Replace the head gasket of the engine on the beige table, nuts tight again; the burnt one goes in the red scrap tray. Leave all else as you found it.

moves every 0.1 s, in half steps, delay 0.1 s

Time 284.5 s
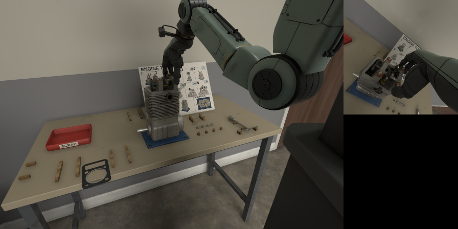C527 R502547427500600500464500593066t520514649i532606650m507592648r487552568e555525332

hold
Ri497476498m501498500
Rt501520498i498486500m501499500
Rt500503500i500498500m500499500
Rt500499500i500501500m500501500
hold
Ri500501500m501502500
Rt500501500i500501500m501503500
Rt500497500i500504500m501507500
Rt500491500i499507500m501516501r500498505
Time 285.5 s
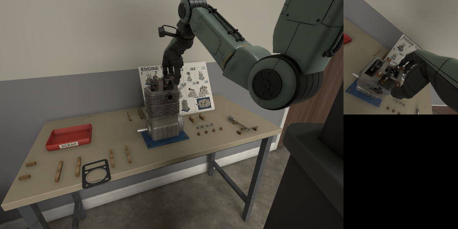C527 R502547427500600500465500594070t520511649i532609650m507592648r487552568e555525332

Rt500488500i499508500m502521501r500499506
Rt500493500i499505500m502520501r500499506
Rt500498500i499501500m501509500r500499506
Rt500501500i499498500m500498500r500498505
Rt500501500i500497500m500494500r500498504
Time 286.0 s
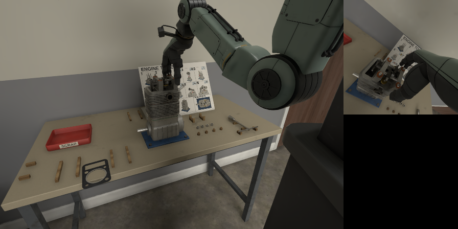C527 R502547427500600500464500593097t519501649i531617650m509616649r487550575e555525332

Rt500501500
Ri500498500r500500501
Ri500498500m500499500r500500501
Ri500497500
Ri500497500
Ri500497500
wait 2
R497500499500498500500
